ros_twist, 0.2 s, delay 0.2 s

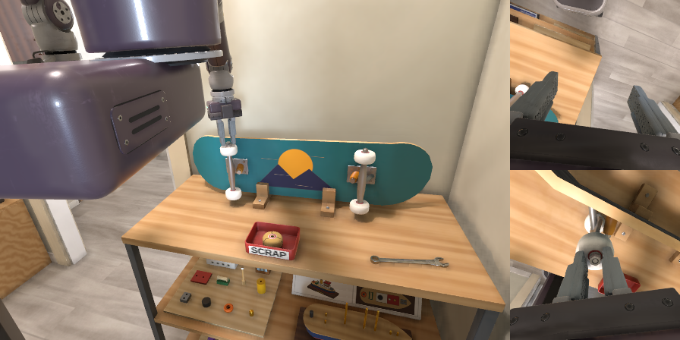R 570 -118 231, -1 -1 -100, 44 -90 0, 22. L 328 150 351, 0 0 -100, 0 100 0, 94. Base. Camera -231 -328 495, 90 15 -41, 13 -99 -6

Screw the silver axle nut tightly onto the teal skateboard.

right_twist: {linear: {x: 0.000, y: 0.000, z: 0.000}, angular: {x: 0.04, y: -0.02, z: 2.02}}
right_gripper: {position: 0.022}
left_twist: {linear: {x: 0.000, y: 0.000, z: 0.000}, angular: {x: 0.00, y: 0.00, z: 0.00}}
left_gripper: {position: 0.094}
cmd_vel: {linear: {x: 0.000, y: 0.000}, angular: {z: 0.00}}
